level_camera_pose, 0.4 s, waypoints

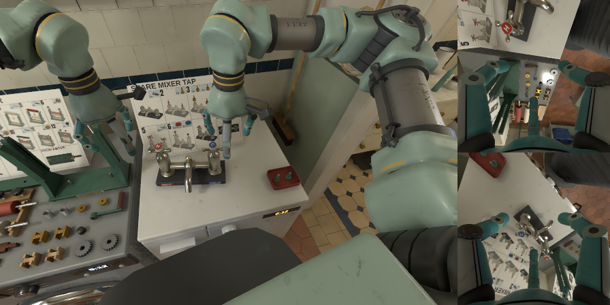R -1 345 351, -1 100 1, -89 0 -45, 89, tips 0 -53 147, 46 26 147, -45 26 147. L -276 345 339, 0 100 1, 79 1 -61, 90, tips 0 53 147, 45 -26 147, -46 -27 147. Base. Head -22 49. Camera 1484, 0 75 66, 100 0 0
R500586338499600501411500455089t500500500i500500500m500500500 L431586335500600501579501439090t500500500i500500500m500500500 B500500500 E500500

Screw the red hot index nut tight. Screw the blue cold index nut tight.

R503586333500600500416500446090t500501500m499500500 L428586329500600500586500448090m499501500
